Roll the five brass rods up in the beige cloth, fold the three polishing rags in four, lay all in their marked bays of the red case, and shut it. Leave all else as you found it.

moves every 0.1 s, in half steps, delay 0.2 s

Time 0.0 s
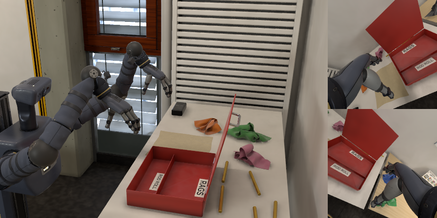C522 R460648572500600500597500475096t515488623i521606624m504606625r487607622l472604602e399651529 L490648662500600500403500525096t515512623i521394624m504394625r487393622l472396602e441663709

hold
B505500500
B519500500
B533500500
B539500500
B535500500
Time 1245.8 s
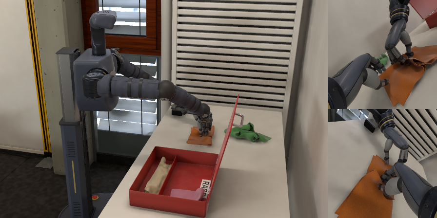C522 R552731729501600505522495597000t516538624i520553625m504553625r488548622l473588610e500642657 L559726751545581463434558547023t515475625i521437626m504437625r488436622l472434609e468685837

R499476498e499494487 L496486521498514501500
R499470498e498490485 L494488526498514501500
R500464500e498484488 L494488529498514501500t500499500e503474514
R502460499 L494488529498514501500e505454518
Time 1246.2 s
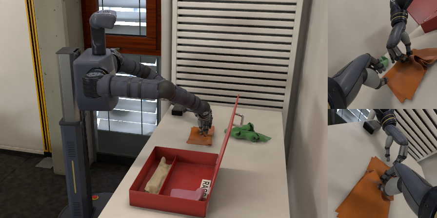C522 R552727729502600505522495597000t516538624i520553625m504552625r488548622l473588610e500641654 L558722755541581458438558553018t515470624i521437626m504437625r488436622l472434609e470676841

R499462498 L488490532499518503500e508446518
R499464498 L494484529498514501500
R497466499 L491488521499510503500
R499466498503502501500 L492488518499510503500
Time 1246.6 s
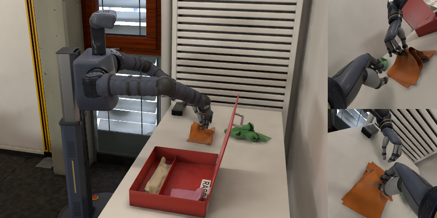C522 R552719728502600505522495597000t516538624i520553625m504552625r488548622l473588610e499636652 L556719761535581453444559558018t515470624i521437626m504437625r488436622l472434609e470667845

R500468496503504501500 L494488517499508503500
R500470496 L493488516498508501500
R499470498500504500500 L493486516498508501500
R497468499502504499500 L493486516499508503500
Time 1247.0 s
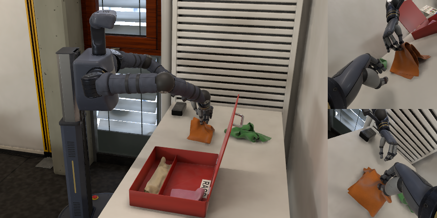C522 R552712728501600506523494597000t516538624i520553625m504552625r488548622l473588610e499631650 L555717765531581450447558561018t515470624i521437626m504437625r488436622l472434609e471660847

R499468498 L493488516499508503500
R500468496502502499500 L492488514498506501500
R500468496502504499500 L494488513500506500500
R498470497501504502500 L493488511501508502500
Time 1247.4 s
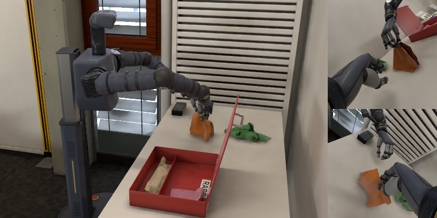C522 R551705728502600507525493596000t516538624i520553625m504552625r488548622l473588610e497626649 L553714768527581448450558564018t515470624i521437626m504437625r488436622l472434609e470656849

R498470497501504502500 L493486511499508503500
R498472497 L493488508498506501500
R500476496502502499500 L496490505498506501500
R499486498 L498494504
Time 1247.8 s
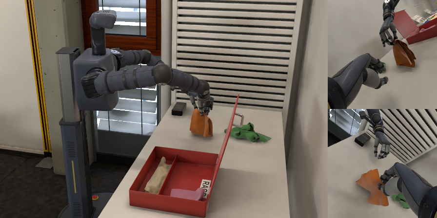C522 R551698727502600508528492596000t516538624i520553625m504552625r488548622l473588610e496621647 L551711771523581446453558566018t515470624i521437626m504437625r488436622l472434609e470653850

hold
L498500501
hold
hold
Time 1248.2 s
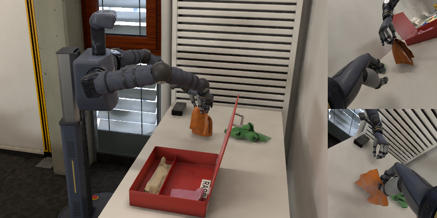C522 R551695726503600508529491595000t516538624i520553625m504552625r488548622l473588610e495618646 L551710771522581445454558567018t515470624i521437626m504437625r488436622l472434609e469652850

hold
hold
hold
hold
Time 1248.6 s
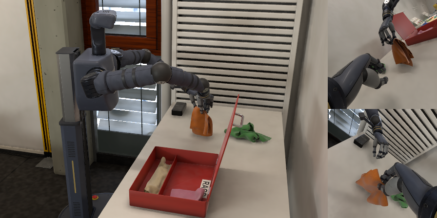C522 R551696726503600508529491595000t516538624i520553625m504552625r488548622l473588610e495618646 L550710771522581445454558567018t515470624i521437626m504437625r488436622l472434609e469652850

hold
hold
hold
hold
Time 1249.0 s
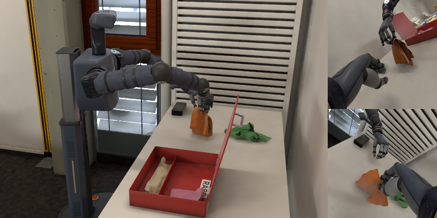C522 R551696726503600508529491595000t516538624i520553625m504552625r488548622l473588610e495618646 L550710771522581445454558567018t515470624i521437626m504437625r488436622l472434609e469652850

hold
hold
hold
hold
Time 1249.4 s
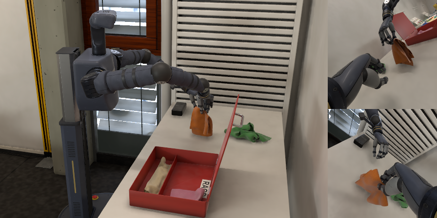C522 R551696726503600508529491595000t516538624i520553625m504552625r488548622l473588610e495618646 L550710771522581445454558567018t515470624i521437626m504437625r488436622l472434609e469652850

hold
hold
hold
hold
